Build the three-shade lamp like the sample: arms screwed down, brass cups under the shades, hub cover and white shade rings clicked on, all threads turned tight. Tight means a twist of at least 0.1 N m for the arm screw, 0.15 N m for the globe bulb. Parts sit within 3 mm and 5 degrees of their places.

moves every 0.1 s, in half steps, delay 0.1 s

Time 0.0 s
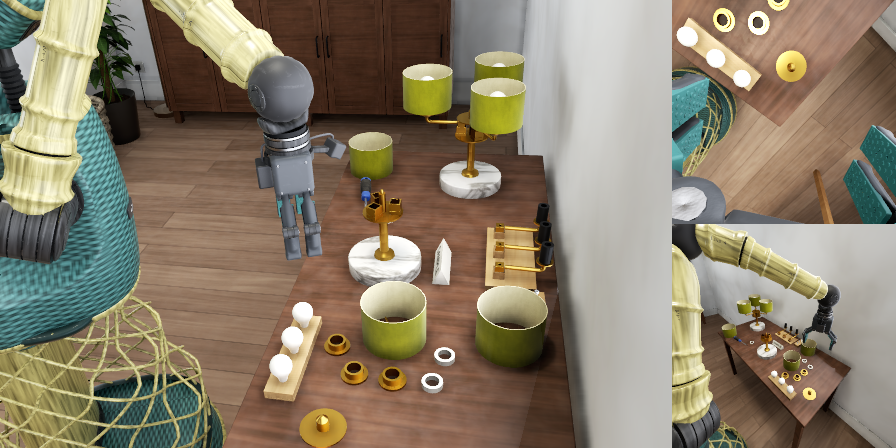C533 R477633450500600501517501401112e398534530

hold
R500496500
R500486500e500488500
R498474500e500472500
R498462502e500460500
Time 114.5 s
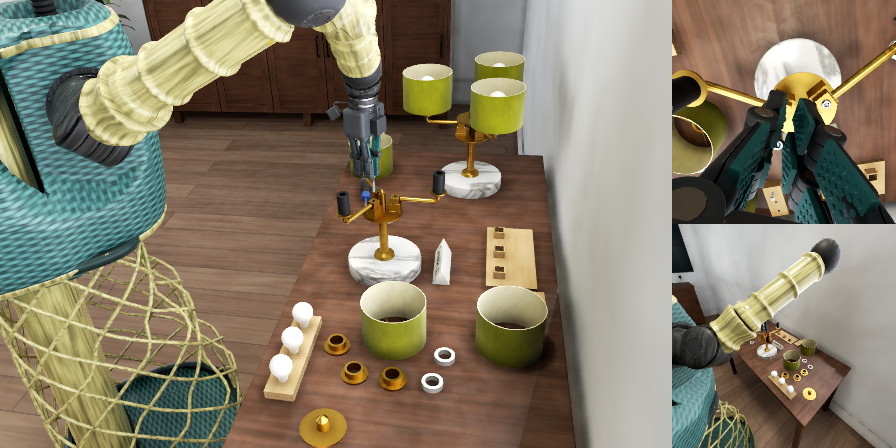C533 R507666563500600499566501575009e487545464

hold
R500500500
hold
hold
hold
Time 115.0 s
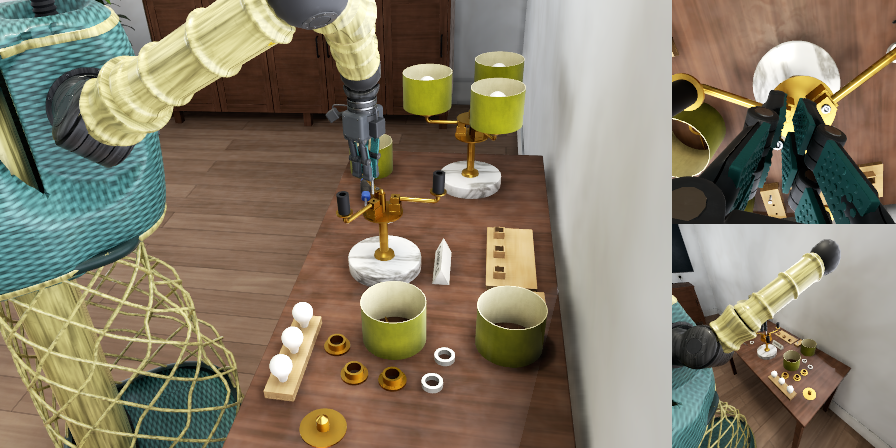C533 R506667564500600499566500575009e488546464

R500510500
R500520500498502500500
R500520502
R500516502500500500500e508510502
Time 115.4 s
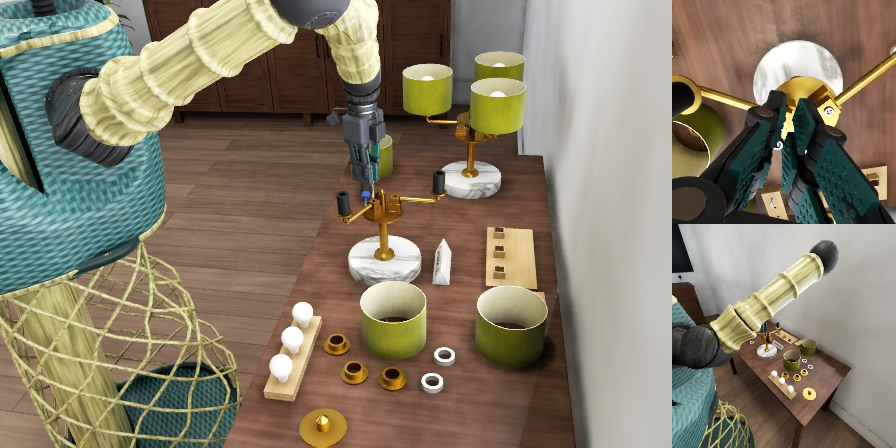C533 R506670564500600498567501575009e489546465

R500514500
R500516498
R500510500
hold
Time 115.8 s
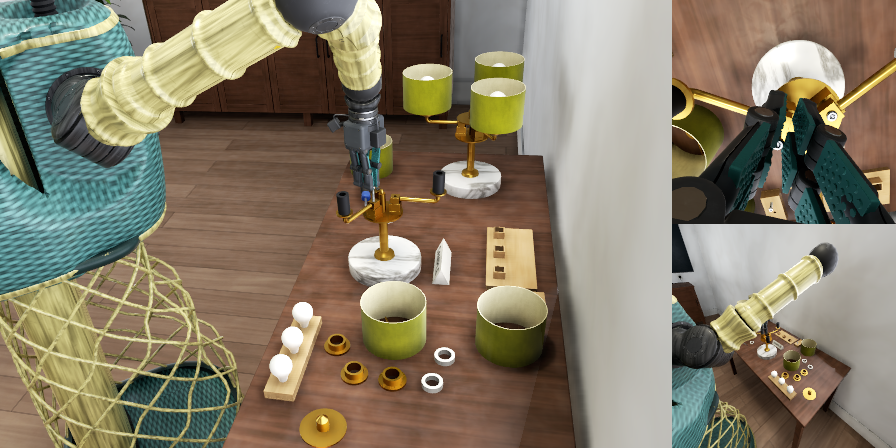C533 R507673563500600499566501575009e490548466

R498498502
hold
hold
R500506500
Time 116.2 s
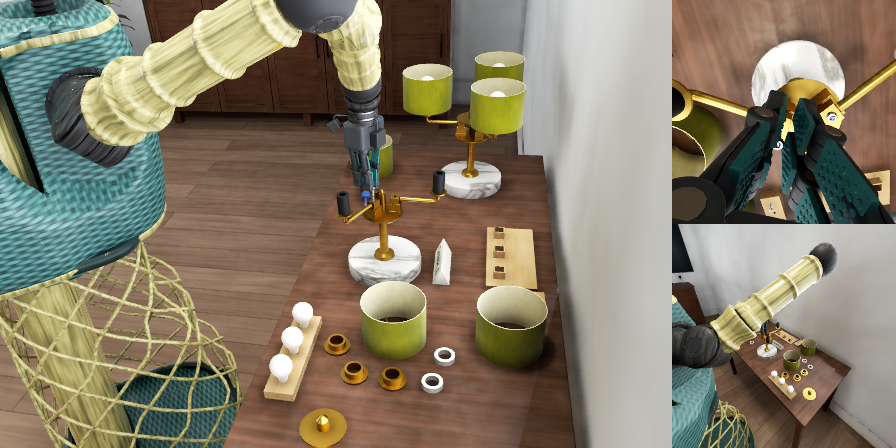C533 R507673564500600499566501575009e490548466

R500512500
R500520500
R500528502502500500500
R500530502
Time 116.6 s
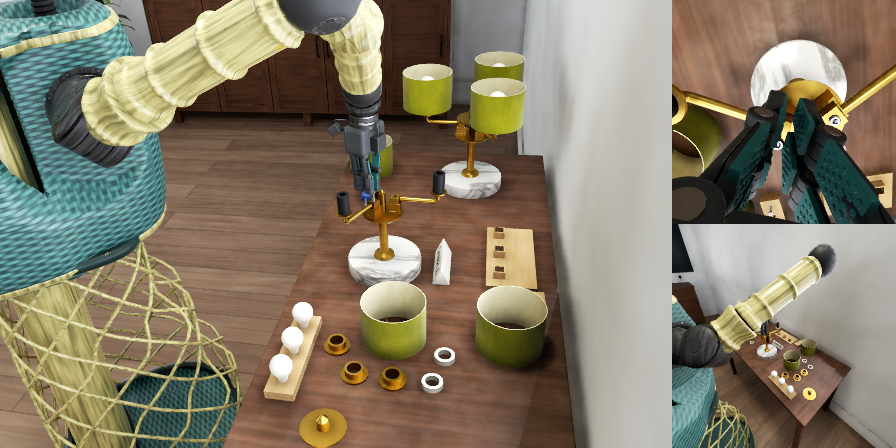C533 R507676564500600499566501575009e491549467

R500526500e510516504
R498516500
R498510500
hold
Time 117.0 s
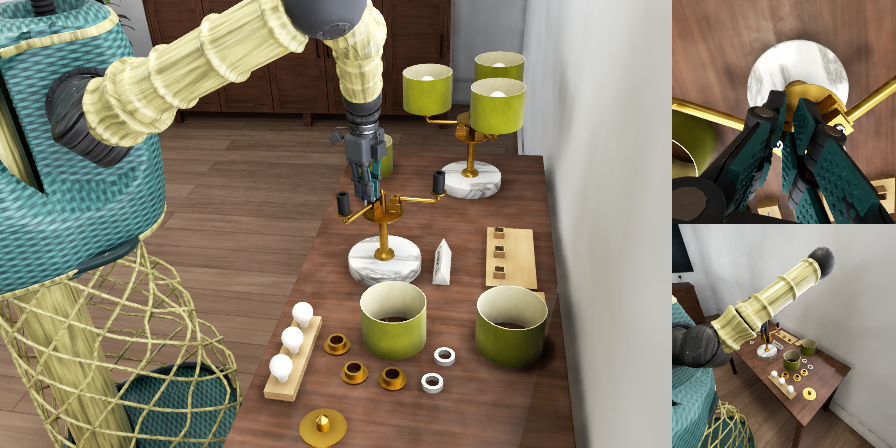C533 R507680564500600499566500575009e493551469

hold
R500504500
R500500500502500502510
R500500500500500500506
R498500500500500500500
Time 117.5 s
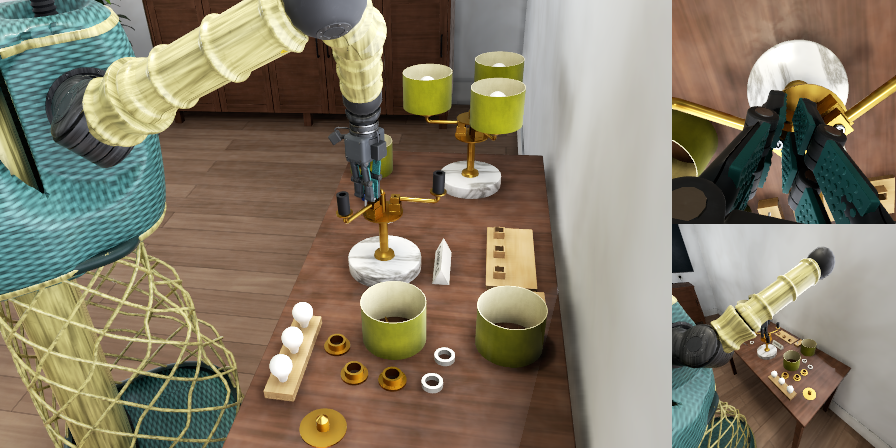C533 R507680564500600500566500575011e493551468

hold
hold
R502492498
R506486496
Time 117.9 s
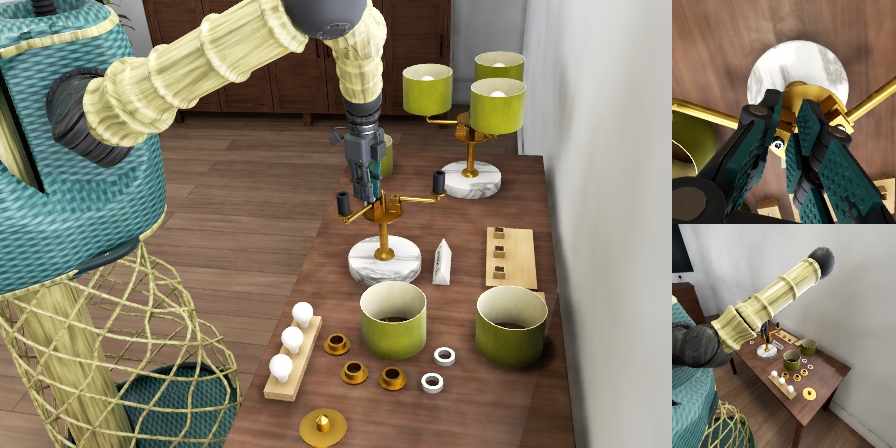C533 R507680564500600500566500575015e493551468

R514488488
R522494482
R526500478e494512474
R524504478e496514476
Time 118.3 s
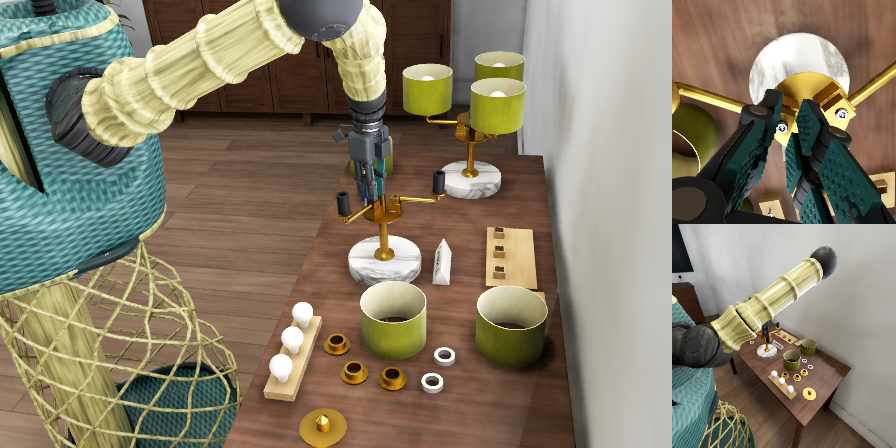C533 R510678561500600500566500575015e492551465

R516508484e500512486
R508510492
R502510498
hold
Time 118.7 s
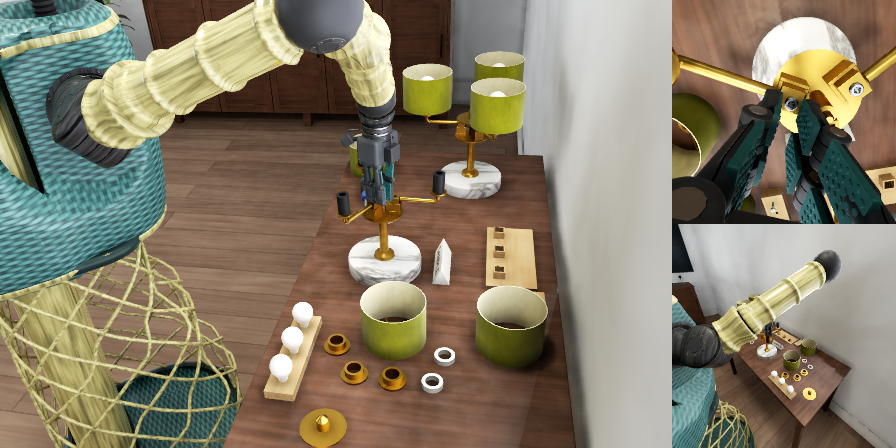C533 R514680558500600500566500575015e491553462

hold
hold
R498500502500500500485
hold
R500500500
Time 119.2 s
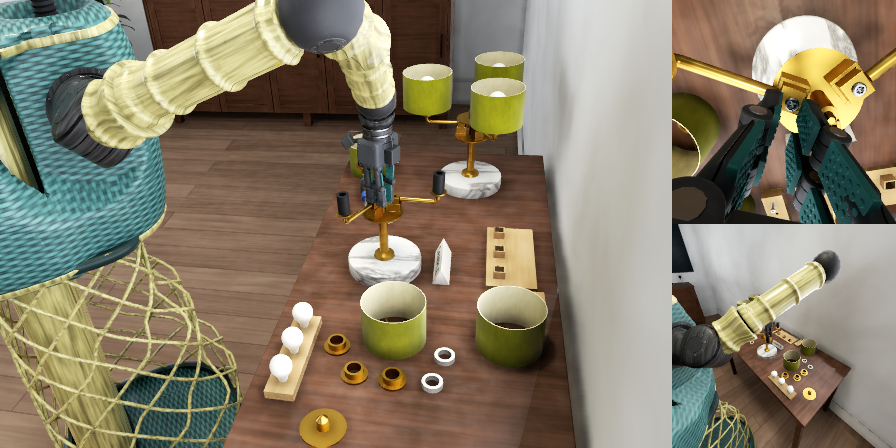C533 R514681558500600500566500575015e492554462

hold
R498500498500510500500
R496500496500528500500
R492500494500552500500e494486504
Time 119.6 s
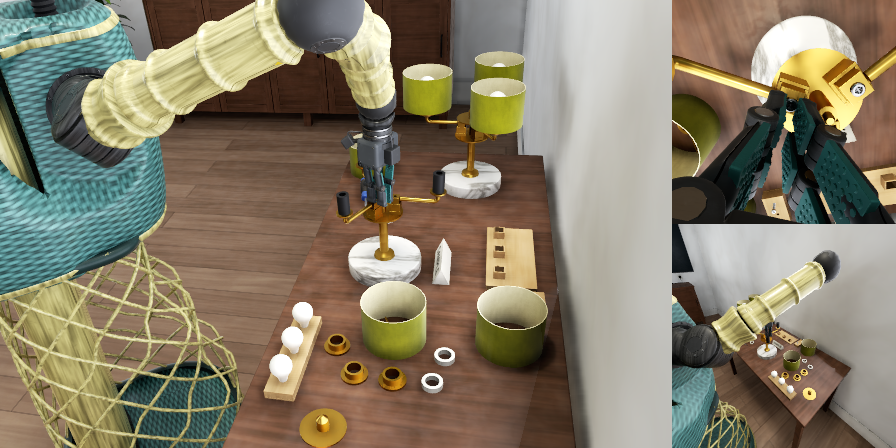C533 R514681558500600500569500573009e491553462

R488500494498578500500e494484508
R486500494498594500500e494480512
R484502496498598500500e494474518
R484502498498600500500e494470524
